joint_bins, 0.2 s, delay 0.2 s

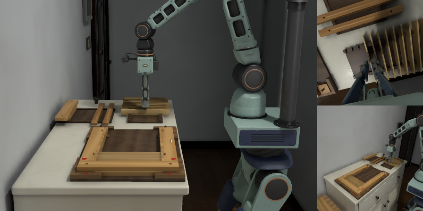R joints -6 11 -21 117 5 52 -17, 417 -87 53, 0 0 -100, 0 -100 0, 13. Torso joints 409. Base. Camera 389 1626 480, -1 -97 -25, -100 1 1

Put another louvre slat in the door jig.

128 130 128 132 128 121 128 24 128 128 128 128
